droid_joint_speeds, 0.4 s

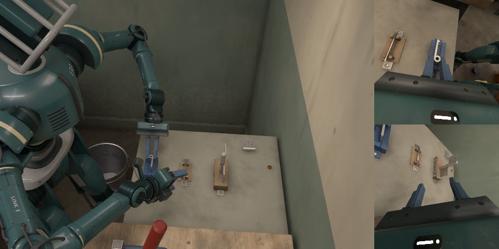R joints 74 48 -97 114 -122 21 -57, 471 -27 148, 39 75 -53, 49 32 81, 62. L joints 33 65 -67 125 -103 38 -32, 332 118 53, 14 -69 -71, -98 -21 1, 15. Torso joints 464. Base. Camera 684 -744 1170, -17 67 -72, 96 27 2

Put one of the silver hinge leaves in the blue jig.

[0.00, 0.00, 0.00, 0.00, 0.00, 0.00, 0.00, 0.43, 0.00, 0.00, 0.00, -0.02, 0.02, -0.01, -0.04, 1.00, 0.000, 0.000, 0.000, 0.000]
